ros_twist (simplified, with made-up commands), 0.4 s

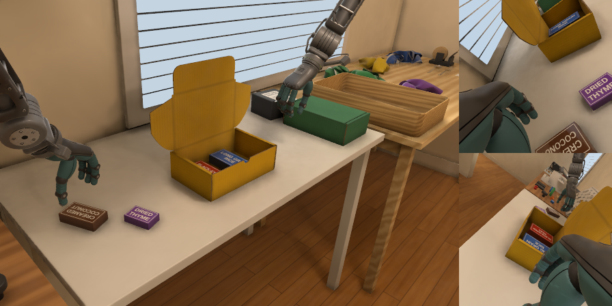R 74 -278 868, 2 6 -100, 18 98 7, 29, tips 15 25 124, 21 69 125, 4 69 125, -13 69 122. L 222 347 820, 8 3 -100, -33 94 0, 73, tips 15 -3 124, 21 -91 125, 4 -90 125, -13 -90 122. Base. Camera -450 680 1271, 56 -69 -46, -77 -64 4

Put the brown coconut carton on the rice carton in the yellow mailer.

right_twist: {linear: {x: 0.000, y: 0.000, z: 0.000}, angular: {x: 0.00, y: 0.00, z: 0.00}}
right_gripper: {position: 0.029}
right_thumb: {thumb_x: 0.000, thumb_y: 0.000, thumb_z: 0.000}
right_index: {index_x: 0.000, index_y: 0.000, index_z: 0.000}
right_middle: {middle_x: 0.000, middle_y: 0.000, middle_z: 0.000}
right_ring: {ring_x: 0.000, ring_y: 0.000, ring_z: 0.000}
left_twist: {linear: {x: 0.003, y: 0.006, z: -0.001}, angular: {x: 0.00, y: 0.00, z: 0.00}}
left_gripper: {position: 0.073}
left_thumb: {thumb_x: 0.000, thumb_y: 0.000, thumb_z: 0.000}
left_index: {index_x: 0.000, index_y: 0.000, index_z: 0.000}
left_middle: {middle_x: 0.000, middle_y: 0.000, middle_z: 0.000}
left_ring: {ring_x: 0.000, ring_y: 0.000, ring_z: 0.000}
cmd_vel: {linear: {x: 0.000, y: 0.000}, angular: {z: 0.000}}
